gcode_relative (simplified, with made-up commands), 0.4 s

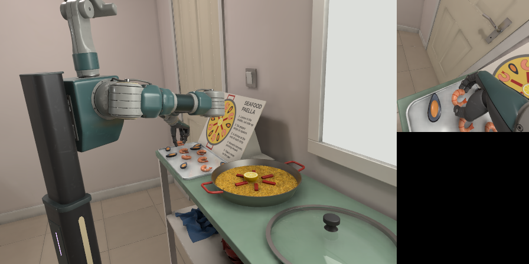R 554 99 39, 0 0 -100, 99 10 0, 39, tips 15 19 124, 24 73 125, 6 73 125, -10 40 61, -21 40 55. Base. Camera -451 -848 475, 75 61 -27, 61 -79 -7

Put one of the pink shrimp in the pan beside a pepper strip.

G91 G1 X-31.9 Y-50.2 Z32.4 A0.1 B-0.1 C10.7 S24.1
M100 (ring) 0.1 0.3 -1.3
M100 (little) -0.3 0.8 -1.7
